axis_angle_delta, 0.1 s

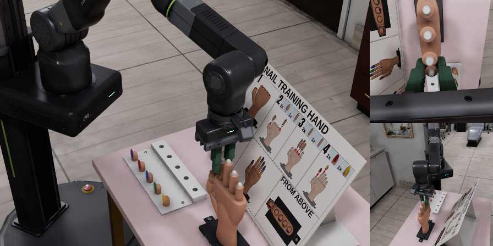R 658 -237 205, 0 -1 -100, -57 -82 1, 18. Camera 1022 -1111 1018, -37 71 -60, 89 46 0

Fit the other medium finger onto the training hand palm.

position: 0.0 0.0 -0.2; rotation: 0.99 -0.06 -0.09 0.2; gripper: 4.1
